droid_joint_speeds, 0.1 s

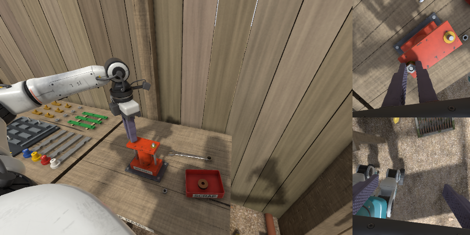R joints 128 63 -84 119 -53 115 -114, 300 -270 362, 0 0 -100, 0 -100 0, 128. L joints 39 90 -30 112 -87 98 -168, 352 459 171, 0 0 -100, -17 -99 0, 18. Torso joints 379. Base. Camera 138 57 546, 64 53 -56, 64 -77 0

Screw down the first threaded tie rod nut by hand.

[0.00, 0.00, 0.00, 0.00, 0.00, 0.00, 0.01, 0.00, 0.00, 0.01, 0.00, 0.00, 0.01, -0.01, 0.00, 0.76, 0.000, 0.000, 0.000, 0.00]
